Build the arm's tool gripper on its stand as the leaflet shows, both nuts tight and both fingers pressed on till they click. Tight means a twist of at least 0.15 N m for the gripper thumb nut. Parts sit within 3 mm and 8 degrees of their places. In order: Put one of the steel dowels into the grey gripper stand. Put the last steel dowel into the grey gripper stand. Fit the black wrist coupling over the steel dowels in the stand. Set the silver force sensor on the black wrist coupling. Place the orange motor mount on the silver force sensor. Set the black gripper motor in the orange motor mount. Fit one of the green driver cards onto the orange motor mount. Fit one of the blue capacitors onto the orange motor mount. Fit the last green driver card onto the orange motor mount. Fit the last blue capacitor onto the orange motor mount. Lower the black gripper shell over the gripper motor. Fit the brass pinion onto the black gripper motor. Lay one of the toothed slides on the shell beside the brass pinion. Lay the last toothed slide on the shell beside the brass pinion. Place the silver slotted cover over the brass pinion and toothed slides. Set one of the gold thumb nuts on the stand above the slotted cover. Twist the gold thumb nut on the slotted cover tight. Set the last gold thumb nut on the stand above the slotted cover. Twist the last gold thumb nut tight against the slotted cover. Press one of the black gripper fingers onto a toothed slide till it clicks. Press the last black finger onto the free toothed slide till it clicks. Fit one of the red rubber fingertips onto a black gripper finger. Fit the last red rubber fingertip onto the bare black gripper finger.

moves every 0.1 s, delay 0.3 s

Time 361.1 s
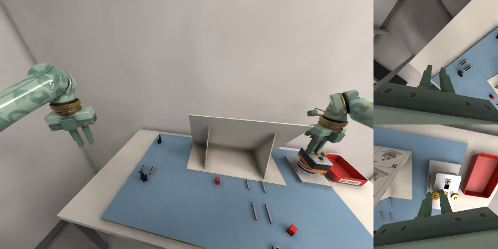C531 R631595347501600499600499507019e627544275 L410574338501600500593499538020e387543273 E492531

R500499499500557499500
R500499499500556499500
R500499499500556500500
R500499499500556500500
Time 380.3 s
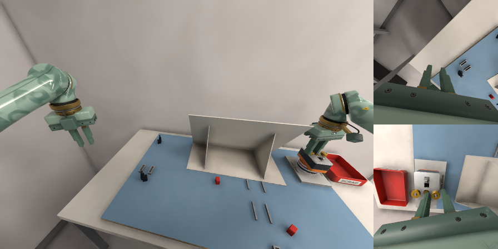C531 R631595347501600500401501489027e627550275 L410574338501600500593499538020e387543273 E492531

R495473492499492500500
R490465486498486500500
R485460482498481499509e505480491
R480459477498474499500e506476488 Le500500500
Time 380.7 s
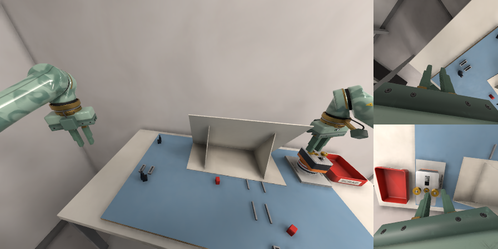C531 R630589346501600500401501485027e627548274 L410574338501600500593499538020e387543273 E492531

R476461473497469499500e506476486 Le500501500
R474469473496467499500e505480487 Le500502500
R472477474497466498500e503484488
R471487475497466498500e503488488
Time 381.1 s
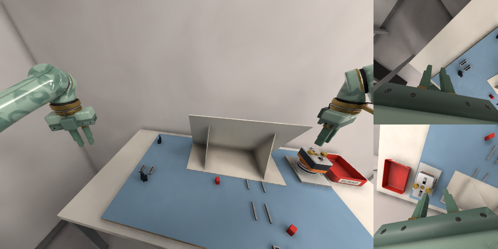C531 R623573338503600498411502455036e629541271 L410574338501600500593499538020e387543273 E492531

R470494476497466498500e503493490
R469498479497465498500
R468500481498465497500
R467500483498466497500
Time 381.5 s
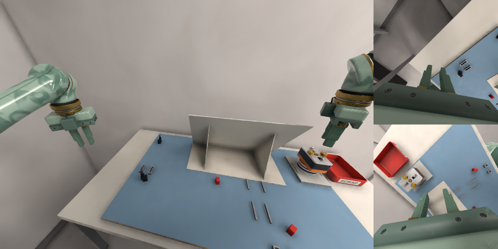C531 R612565328508600497442502419036e631534265 L410574338501600500593499538020e387544273 E492531

R467500483499466497500
R465499485499466497500
R464499488500466497500
R463500490500465498500
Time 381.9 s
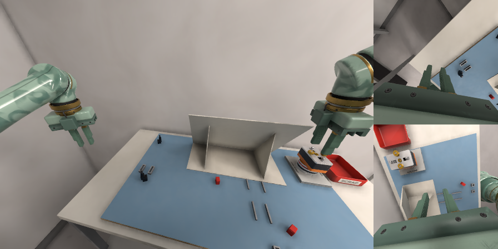C531 R599564320514599500488501401036e632533264 L410574338501600500593499538020e387544273 E492531

R462500491500465498500
R461500492501466498500
R459499493502466498500
R458500495502465498500e487488517
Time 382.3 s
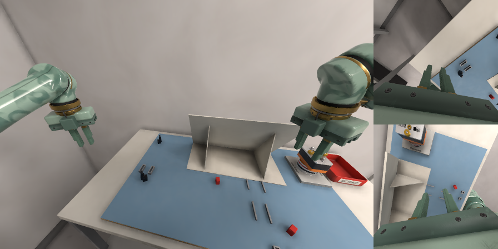C531 R584564315516598507537501407036e630531267 L410574338501600500593499538020e387544273 E492531

R457500497502465498500e485488519
R455499498502466499500e482492523
R454499500502466500500
R453500501503465500500
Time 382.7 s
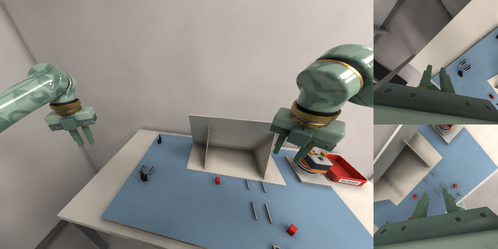C531 R567564313515597517577500436036e625526274 L410574338501600500593499538020e387544273 E492531

R452500502503465500500
R450500503503466501500
R448500505503466501500
R447502506503465502500
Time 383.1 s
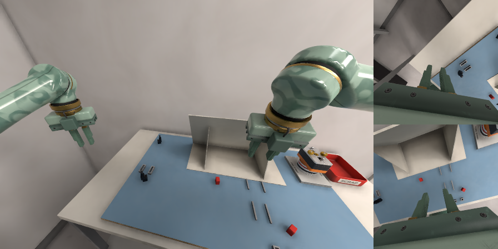C531 R548564313506597526598499480036e617523284 L410574338501600500593499538020e387544273 E492531

R447504507503465502500
R446510508504465503500
R445517509503466503500
R444524510503466503500
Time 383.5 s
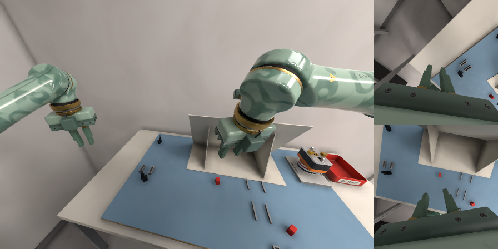C531 R527565315492596528596500529036e605522294 L410574338501600500593499538020e387544273 E492531

R442530512503465503500
R442534513502465504500
R442536513502466504500
R441537514502466505500
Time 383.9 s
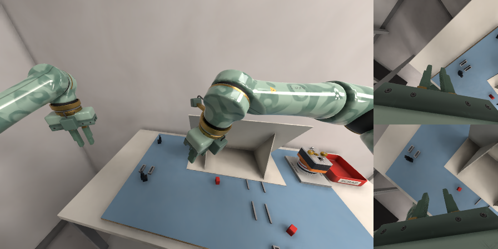C531 R504573319476594524571500571036e592526303 L410574338501600500593499538020e387544273 E492531

R440537515501466505500
R441536517501466505500
R444534517501468504500
R451529514501473504500
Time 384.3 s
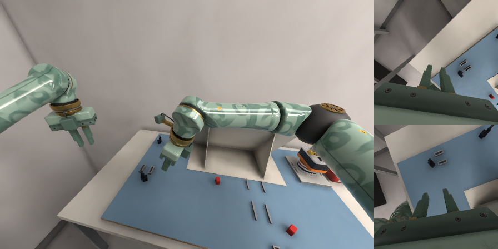C531 R480588325463592510529501596036e575537310 L410574338501600500593499538020e387544273 E492531

R460523511501479504500
R473515508501486503500
R484510506500491502500
R492505503
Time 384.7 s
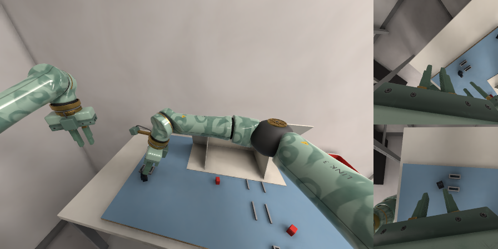C531 R458601331458591493486501599036e553547311 L410574338501600500593499538020e387544273 E492531

hold
hold
R500499500
R500501500
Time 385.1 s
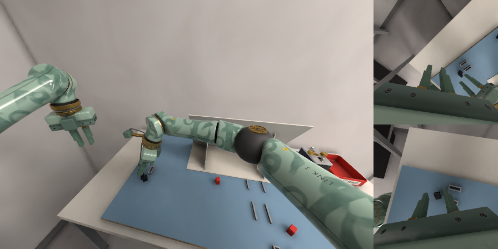C531 R452605333458590488475501597036e542551309 L410574338501600500593499538020e387544273 E492531

R500511500500499500500
R501522499
R501529499501499500500
R502530499501499500500
R501519500
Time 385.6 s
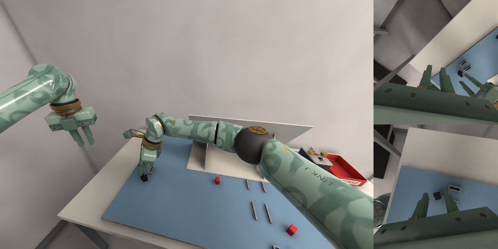C531 R452607333458590488475501597036e542552309 L410574338501600500593499538020e387544273 E492531

R501508500
R500501499
hold
hold
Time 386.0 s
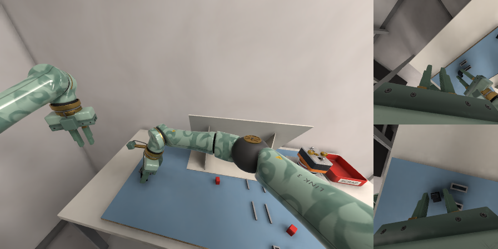C531 R453618333458590488473500596036e541558308 L410574338501600500593499538020e387544273 E492531

R500499500500500500474
hold
hold
hold
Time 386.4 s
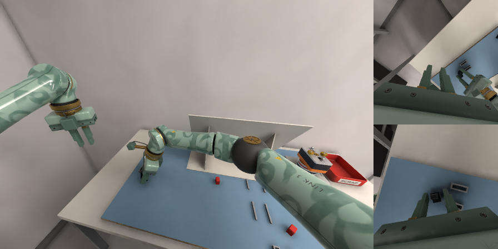C531 R453618333458590488473500596036e541558308 L410574338501600500593499538020e387544273 E492531

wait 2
R502494500500500499500 L500492499500500500516
R504486501501500497500 L500483499e501483501
R509473502502500494500 L501467499e503469500
R516463503503500490500 L501455499e506458498
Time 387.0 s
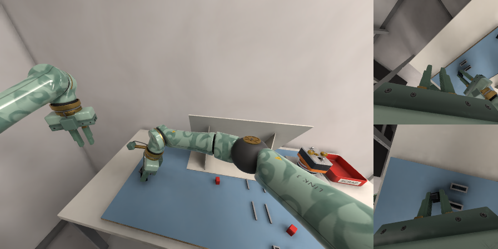C531 R453618333458590488473500596019e541558308 L410574338501600500593499538020e387544273 E492531

R529459503503500487500 L501448499e510453498
R542462501503500485500 L500450499
R556473499504500484500 L500462500e513468499
R567484498504500484500 L501475500e509478497
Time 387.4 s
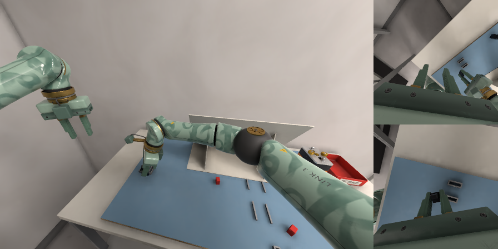C531 R456609334465593491473500596019e542550309 L410562338501600500593499538036e388533273 E492531

R570493496503500485500 L500488499e504489498
R565497494502500487500 Le501495498
R550500494501500491500
R532500496501500494500 L500500500
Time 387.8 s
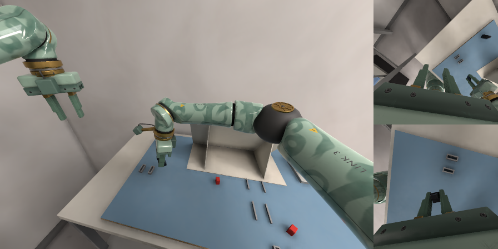C531 R478597334486599497474499596019e554535311 L410546337501600500593499538036e393518272 E492531

R516500498
R506499499
hold
hold
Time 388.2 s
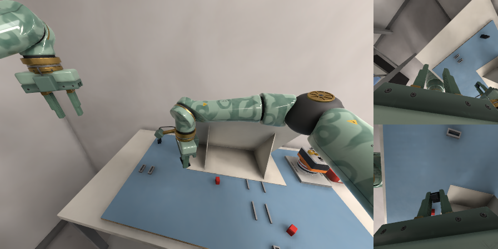C531 R499596333498600500473500596019e568530310 L410545338501600500593499538036e393517272 E492531

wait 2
R500500500
L501500499
hold
R500500499
L500499499
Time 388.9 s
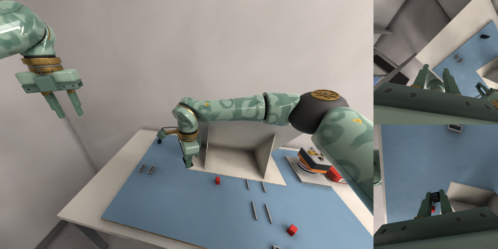C531 R500596333500600500473500596019e569529310 L410545338501600500593499538036e394517272 E492531

hold
B500500497
B500500489
B500500477
B501500465
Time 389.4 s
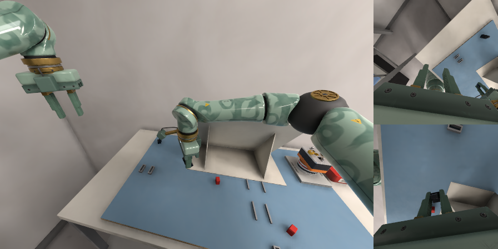C531 R500597333500600500473500596019e569530310 L411545338501600500593499538036e393517272 E492531

B501501453
B501501443
B501500434
B502500427
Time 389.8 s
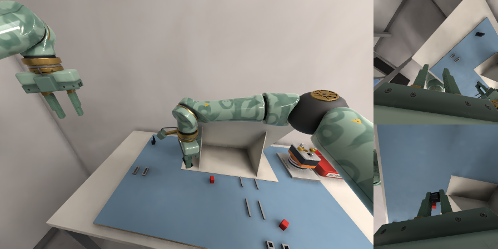C531 R500597333500600500473500596019e569530310 L411545338501600500593499538036e394517272 E492531

B502501423
B501501420
B501500420
B501500421
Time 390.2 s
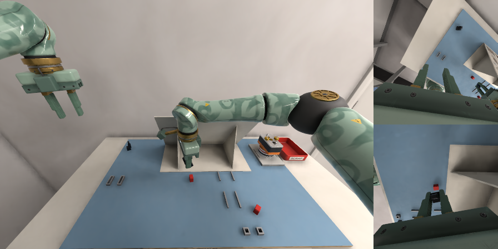C531 R500597333500600500473500596019e569530310 L411545338501600500593499538036e393517272 E492531

B502501426
B502501431
B501500439
B500500449
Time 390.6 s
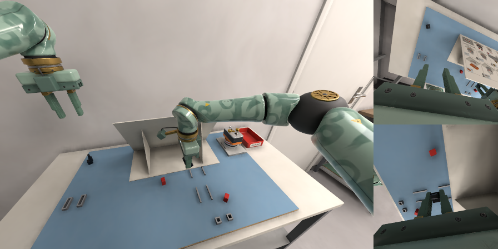C531 R500597333500600500473500596019e569530310 L411545338501600500593499538036e393517272 E492531

B501500460
B501500472
B500500485
hold
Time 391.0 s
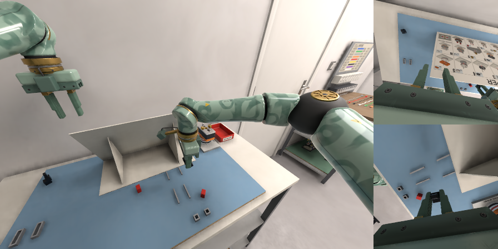C531 R500597333500600500473500596019e569530310 L411545337501600500593499538036e393517272 E492531

hold
hold
hold
hold
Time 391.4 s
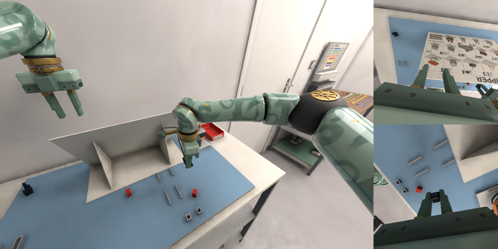C531 R500597333500600500473500596019e569530310 L411545337501600500593499538036e393517272 E492531

hold
R500494501500503501500 L495503498500495500500
R501489503500506502500 L488509496500488500500
R502480507499512504500 L477518493500477500500
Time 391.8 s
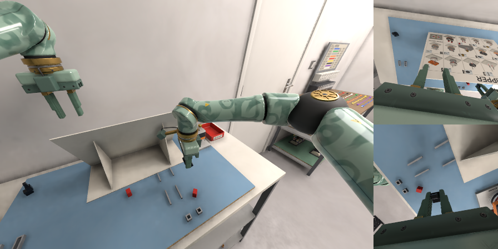C531 R500597333500600500473500596019e569530310 L411545337501600500593499538036e393517272 E492531

R503475511499518506500 L466526490500467500500
R504478519500524508500 L458532487500459500500
R506485527500529510500 L454536486500454500500
R509493536501531511500 L452538486500452500500
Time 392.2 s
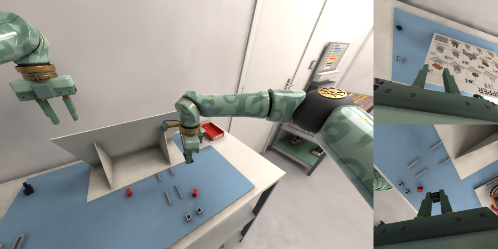C531 R501591335495600500486500599019e571528309 L404551336501600500581499559036e390519270 E492531

R511497542503532511500 L452538486500452500500
R514499549505532510500 L452537486500452500500
R515499554506532509500 L452537486500452500500
R517499560507532509500 L451540486500452501500
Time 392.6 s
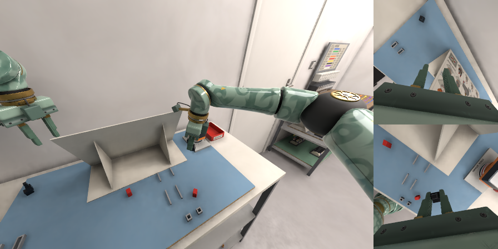C531 R504586348482598505528500596019e576530309 L384566330501600500527499596036e379526261 E492531

R518500563508531508500 L452543486500453501500
R518501560508527506500 L456549487500457500500e494515491
R515502551507521504500 L462552488500462500500
R511504537506515502500 L471543491501472501500
